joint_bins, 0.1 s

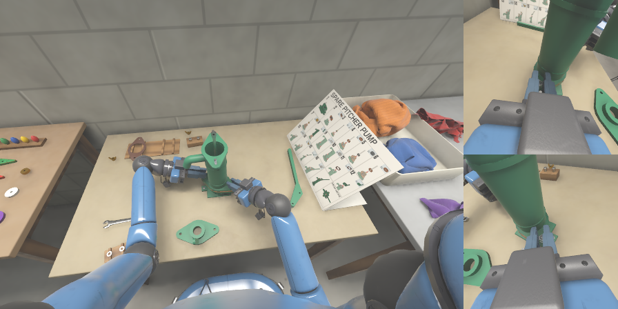R joints -10 -16 127 30 -57 -32, 478 -53 76, 69 54 -47, 62 -78 1, 13. L joints 7 19 81 72 -102 -83, 540 59 76, -4 -94 -33, -100 4 0, 12. Torso joints 516. Base. Camera 104 -8 716, 63 -7 -77, -11 -99 0

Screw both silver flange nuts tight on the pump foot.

122 126 129 114 133 142 74 127 132 122 128 122 123 74 128 128 128 128
